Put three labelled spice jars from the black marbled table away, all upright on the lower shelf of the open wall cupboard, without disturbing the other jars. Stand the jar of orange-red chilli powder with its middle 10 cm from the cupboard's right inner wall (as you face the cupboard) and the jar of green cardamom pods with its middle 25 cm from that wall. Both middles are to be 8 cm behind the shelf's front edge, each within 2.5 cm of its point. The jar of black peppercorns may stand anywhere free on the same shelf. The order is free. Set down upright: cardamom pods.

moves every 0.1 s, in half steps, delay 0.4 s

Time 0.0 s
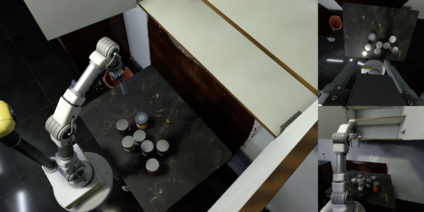C563 R451737398500600500560500420080e402717343

hold
R503504501502504499500
R505508502503510497500
R511516504504520494500
R517524508506528489500
R522532510508538483500
R525538511509544481500
R527542512508548479500
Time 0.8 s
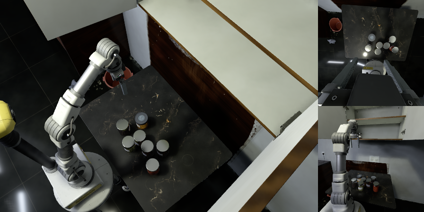C563 R451738398502600501556500417080e401717342

R529544511505550478500
R526544510505550476500
R526544508503550477500
R525544506500550476500
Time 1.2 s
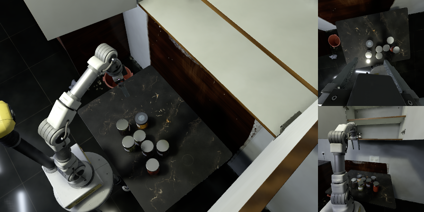C563 R456745400514599504531500405080e397716338

R525546506498552477500
R520548506496550476500
R518548505493550475500
R515550504491550475500
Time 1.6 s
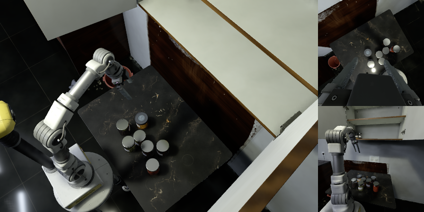C563 R461754402530595499497500400080e394715336

R512550503489550476500
R510552502487548477500
R505554502484548479500
R498558501481548478500
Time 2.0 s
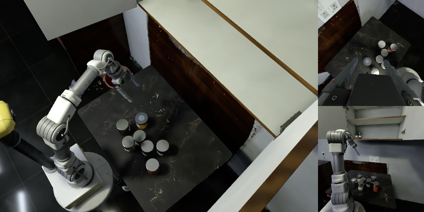C563 R466764403543589482462500407080e395716340

R493562503479548479500
R479568503475544478500
R468578501471542480500
R444586503469534481500
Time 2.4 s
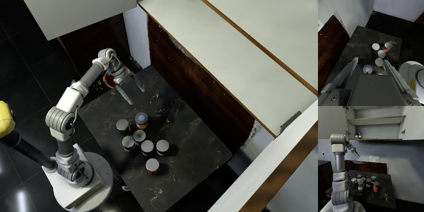C563 R467774403546579458433500426080e400719351

R425592503469522481500
R410594501470510483500
R409598502472502486500e463548569
R416602503475500489500e440556575
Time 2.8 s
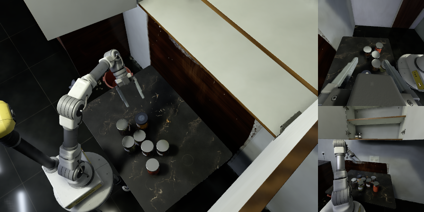C563 R462789404539562432414500449080e405727368

R427606502478500490500e423566578
R446598502485500491500e429566567
R465586500491500495500e447560552
R483564501497500497500
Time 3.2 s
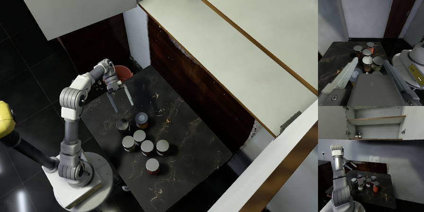C563 R445808405541542419411500455080e401737383

R493544499
R498524501
R500510500
hold
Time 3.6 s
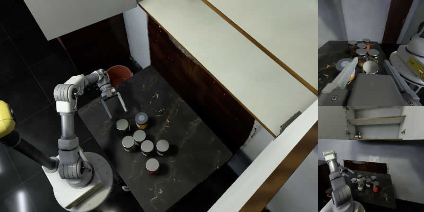C563 R435827405543531415411500455080e387750397

R500500500
hold
R499502498
R502516495
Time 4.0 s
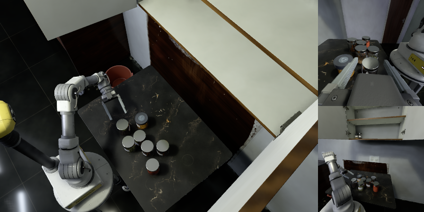C563 R434832405543531415411501455080e386754400

R508536488
R513560476
R516574468
R517572464
R517560466
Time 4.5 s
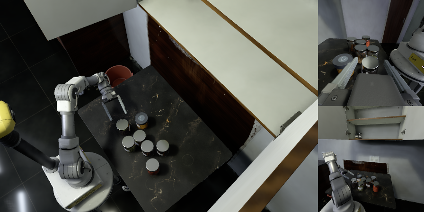C563 R435834404543531415411500455080e386754400

R516544468
R513530476
R507516486
hold
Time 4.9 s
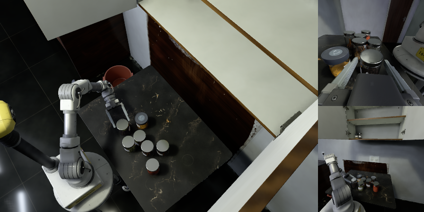C563 R438848398543531415411500455080e388760404

hold
R500498500500500500460
R500500500498500501460
R500500500498500501460
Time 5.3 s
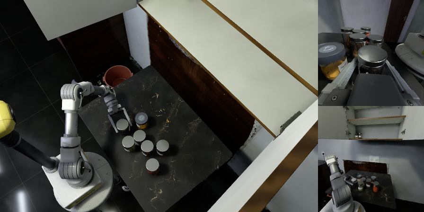C563 R440853394543531415411501455080e389763405

R500500500500500500490
R500500500500500500490
R500500500500500500490
hold
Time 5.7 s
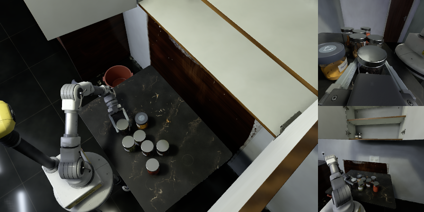C563 R440853394543531415411500455071e389763405

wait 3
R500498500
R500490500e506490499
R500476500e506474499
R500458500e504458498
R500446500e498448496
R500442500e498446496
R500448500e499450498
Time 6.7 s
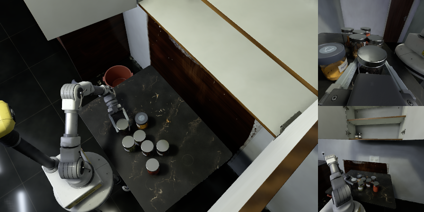C563 R440852394543531415411500455071e389762405

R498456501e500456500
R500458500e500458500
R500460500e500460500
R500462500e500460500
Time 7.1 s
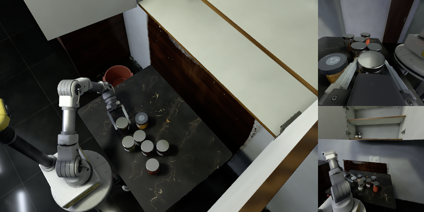C563 R440841394543531415411500455073e389753405

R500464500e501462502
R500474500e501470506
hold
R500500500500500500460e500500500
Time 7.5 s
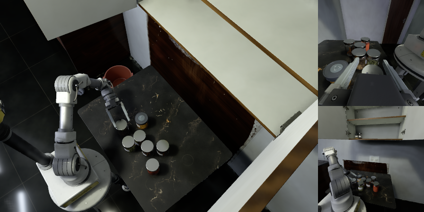C563 R440832394543531415411500455073e389744405

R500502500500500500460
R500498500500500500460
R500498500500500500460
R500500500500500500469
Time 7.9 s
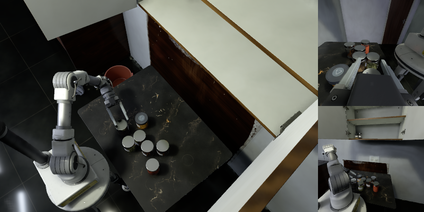C563 R440828394543531415411500455061e389738405

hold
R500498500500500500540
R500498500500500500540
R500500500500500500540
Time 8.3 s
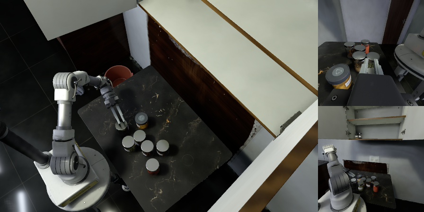C563 R440828394543531415411500455009e389738405

R500500500500500500540
R500500500500500500540
R500500500500500500538
hold
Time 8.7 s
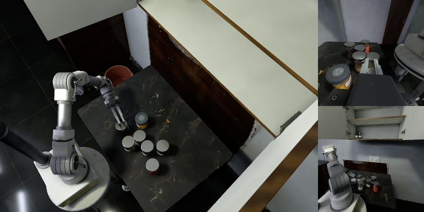C563 R440828394543531415411500455022e389738405

hold
hold
R497506499
R494518496
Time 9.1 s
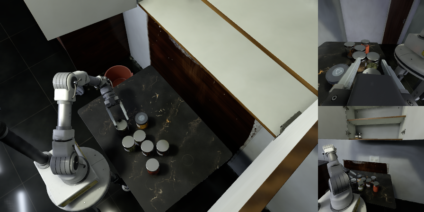C563 R440828394543531415411500455071e389738405

R492538493
R492556493
R496570495
R499574498
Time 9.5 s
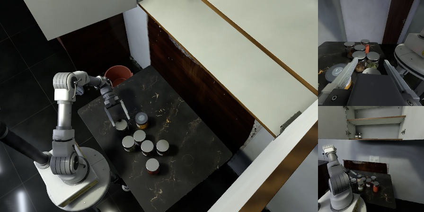C563 R440829394543531415411500455080e389738405

R500566500
R500554500
R500542500
R500534500
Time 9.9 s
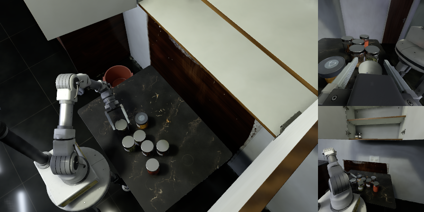C563 R438841392543531415411500455080e389746409

R500522500
R500510500
hold
hold
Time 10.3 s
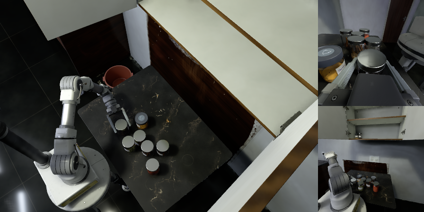C563 R439851392543531415411500455080e390756412

R500500500500500500460
R500500500500500500460
R500500500500500500460
R500500500500500500490
R500496500500500500490
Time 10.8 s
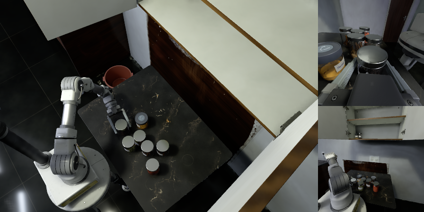C563 R439853392543531415411500455080e390758413

R499482503500500500490
R498460505e504464489
R497432508
R497410508
R495386509
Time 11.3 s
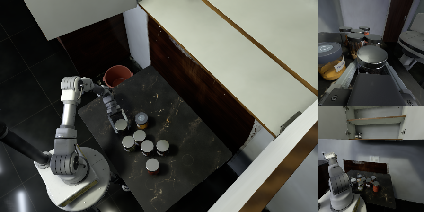C563 R439853392543531415411500455070e390758413

R497370508
R505362506498498501500
R518364510497494499500
R540372515497488499500e505424447
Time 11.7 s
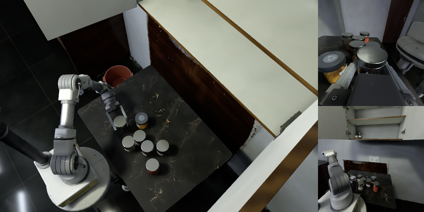C563 R438841394543531415411500455070e389748409

R561378523499482498500e512434449
R578386526500476500500
R586390531500472500500
R594396532500470500500
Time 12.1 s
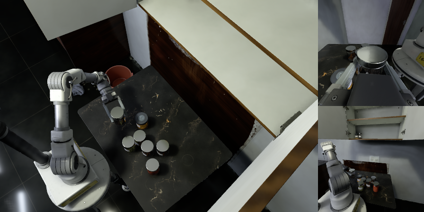C563 R439815395545531416412500453070e387729400

R599402534499470498500
R600406536499468498500
R602406537499466498500
R603404533500464500500
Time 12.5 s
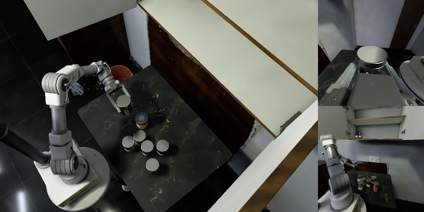C563 R453791400557532424420500440070e389717389

R600400532500464500500
R594396528500462500500
R589392523500460500500
R584388515500458500500
